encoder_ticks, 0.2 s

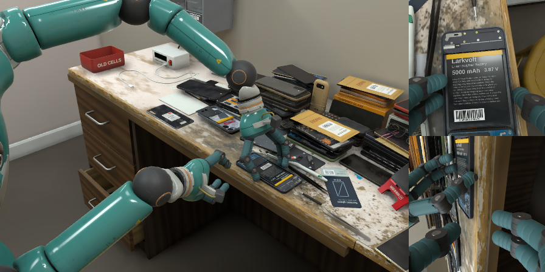R joints 58 -12 -24 83 22 -51 160, 538 261 35, 45 79 -42, -21 -36 -91, 31, tips 0 -25 145, 12 23 146, -12 23 146. L joints -61 145 59 70 -43 35 -135, 644 334 19, 37 -27 -89, -72 -69 -8, 68, tips 0 45 145, 12 -38 146, -12 -42 147. Torso joints 376. Camera 614 -433 560, -15 84 -52, 99 17 0
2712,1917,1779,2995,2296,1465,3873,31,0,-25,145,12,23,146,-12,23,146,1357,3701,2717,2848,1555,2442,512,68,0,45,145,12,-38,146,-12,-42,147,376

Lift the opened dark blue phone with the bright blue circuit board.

2694,1922,1774,2984,2323,1522,3844,32,0,-25,145,12,24,147,-12,24,147,1392,3701,2674,2888,1529,2406,595,52,0,40,145,12,-37,147,-12,-37,147,376
